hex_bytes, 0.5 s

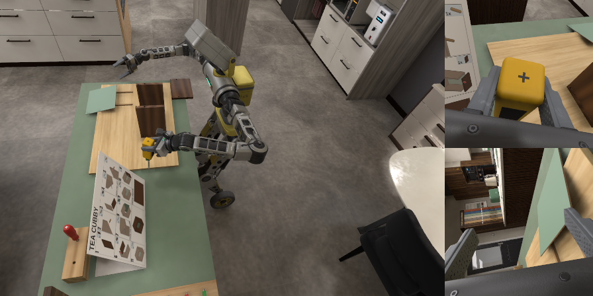R -547 1031 1412, -69 21 -69, 3 96 27, 102. L -233 907 737, -84 47 26, 30 0 95, 42. Base. Camera 2019, 8 77 63, 99 -11 0

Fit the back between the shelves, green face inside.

8F28AD8C88AB52CB3D005800800800800800800B5D800800800
